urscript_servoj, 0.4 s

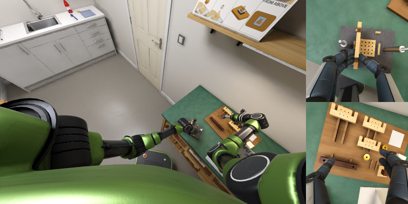R joints 46 18 79 34 -92 66, 502 -580 971, 20 -28 -94, -45 -88 17, 108, tips 0 -63 145, 12 62 147, -12 62 147. L joints -55 13 73 29 -49 102, 406 -252 913, 38 -14 -91, -37 -93 -1, 3, tips 0 9 145, 12 -11 146, -12 -11 146. Torso joints 794. Base. Head 10 59. Camera 100 10 1784, 50 9 -86, 18 -98 0
servoj([0.8040, 0.3078, 1.3833, 0.5957, -1.6079, 1.1532]) # right
rq_move(38) # right
set_thumb([0.000, -0.063, 0.145]) # right
set_index([0.012, 0.062, 0.147]) # right
set_middle([-0.012, 0.062, 0.147]) # right
servoj([-0.9542, 0.2238, 1.2809, 0.5016, -0.8592, 1.7881]) # left
rq_move(249) # left
set_thumb([0.000, 0.009, 0.145]) # left
set_index([0.012, -0.011, 0.146]) # left
set_middle([-0.012, -0.011, 0.146]) # left
set_torso([0.794])
set_base([0.000, 0.000, 0.0000])
set_head([0.1824, 1.0379])

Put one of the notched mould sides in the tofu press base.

servoj([0.9166, 0.5247, 0.8892, 0.7334, -1.3231, 1.2336]) # right
rq_move(37) # right
set_thumb([0.000, -0.064, 0.145]) # right
servoj([-0.9522, 0.2224, 1.2698, 0.5113, -0.8485, 1.7755]) # left
rq_move(255) # left
set_thumb([0.000, -0.003, 0.140]) # left
set_index([0.012, -0.002, 0.143]) # left
set_middle([-0.012, -0.001, 0.142]) # left
